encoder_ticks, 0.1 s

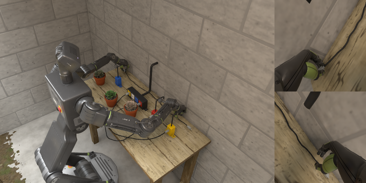R joints 62 37 -65 62 52 -49 7, 666 -300 52, 6 -17 -98, 96 28 1, 26, tips 15 26 124, 24 68 125, 7 67 125, -10 41 66, -22 39 59. L joints 49 28 -12 44 44 -51 -42, 677 421 35, 16 18 -97, -93 35 -9, 8, tips 12 -33 125, 24 -55 126, 7 -58 126, -9 -40 59, -21 -40 53. Torso joints 438. Base. Camera -263 -1043 1276, 45 61 -65, 81 -59 1
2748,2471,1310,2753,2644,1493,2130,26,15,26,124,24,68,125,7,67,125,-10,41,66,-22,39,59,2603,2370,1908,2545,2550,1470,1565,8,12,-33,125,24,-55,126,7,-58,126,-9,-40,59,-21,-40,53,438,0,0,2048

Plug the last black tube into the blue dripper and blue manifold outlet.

2748,2470,1310,2751,2644,1493,2129,26,15,26,124,24,68,125,7,67,125,-10,40,65,-21,39,59,2600,2379,1910,2565,2551,1454,1573,0,16,-51,120,22,-47,123,6,-49,122,-10,-41,57,-21,-40,53,438,0,0,2048
